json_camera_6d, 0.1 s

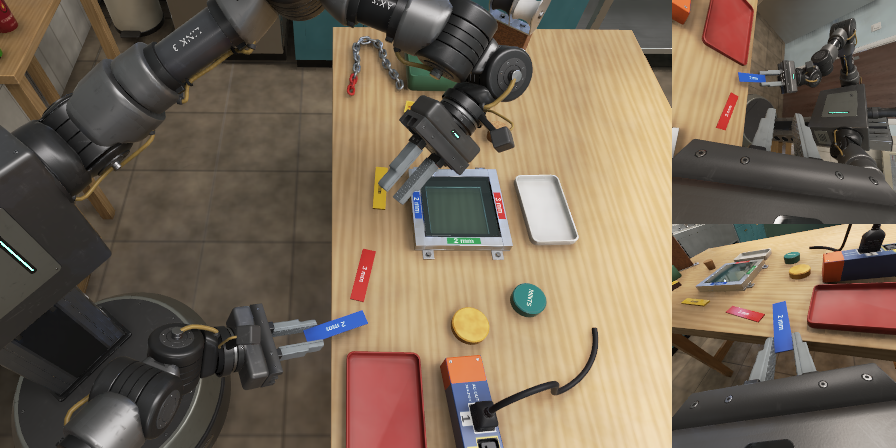R -39 175 761, 85 -3 52, 35 78 -52, 23. L 84 -51 690, -65 76 10, -67 -50 -54, 24. Camera 767, 1 -53 -85
{"right": {"position": [-0.039, 0.175, 0.761], "rotation": [0.392, -0.624, -0.676, 0.346, 0.781, -0.520], "gripper": 0.023}, "left": {"position": [0.084, -0.051, 0.690], "rotation": [0.361, 0.420, -0.832, -0.673, -0.501, -0.545], "gripper": 0.024}}

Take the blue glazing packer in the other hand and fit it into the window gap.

{"right": {"position": [-0.037, 0.155, 0.737], "rotation": [0.276, -0.772, -0.573, 0.527, 0.620, -0.581], "gripper": 0.021}, "left": {"position": [0.078, -0.044, 0.691], "rotation": [0.361, 0.420, -0.832, -0.673, -0.501, -0.545], "gripper": 0.024}}
